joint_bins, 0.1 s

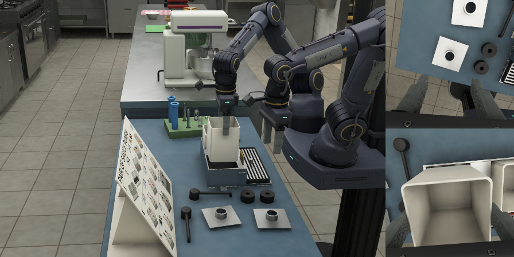R joints -34 46 10 80 -24 70 53, 440 83 216, 0 0 -100, 0 -100 0, 99. L joints -1 -2 -14 108 -21 71 4, 341 353 270, 0 0 -100, 18 -98 0, 58. Torso joints 528. Base. Camera 668 1473 820, -8 -91 -40, -100 8 1

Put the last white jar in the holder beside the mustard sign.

128 128 128 129 128 127 128 199 128 128 128 128 128 128 128 135 128 128 128 128
